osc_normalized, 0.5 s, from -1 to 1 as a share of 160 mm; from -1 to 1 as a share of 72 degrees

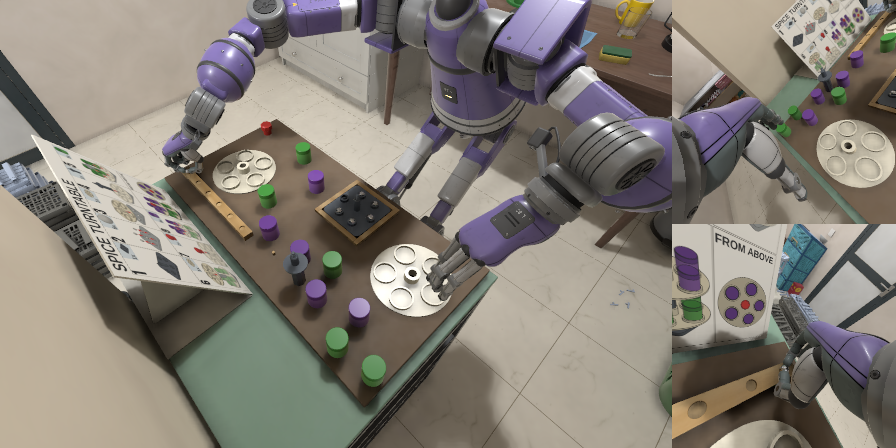R 686 -343 27, 1 -1 -100, 64 -77 1, 2, tips 17 34 106, 18 59 107, 7 44 68, -10 41 60. L 525 363 202, 0 0 -100, -93 38 -1, 96, tips 15 12 123, 21 -106 124, 4 -106 125, -13 -107 122. Base. Camera 845 431 652, -41 -47 -79, -73 68 -3

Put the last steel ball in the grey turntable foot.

[-0.058, 0.090, 0.243, 0.000, 0.004, 0.033, 1.00, 0.001, 0.008, -0.002, 0.003, -0.008, 0.001, 0.000, 0.007, -0.012, 0.000, 0.009, -0.016, 0.000, 0.000, 0.000, 0.000, 0.000, 0.000, -1.00, 0.000, 0.000, 0.000, 0.000, 0.000, 0.000, 0.000, 0.000, 0.000, 0.000, 0.000, 0.000, 0.000, 0.000, 0.000]
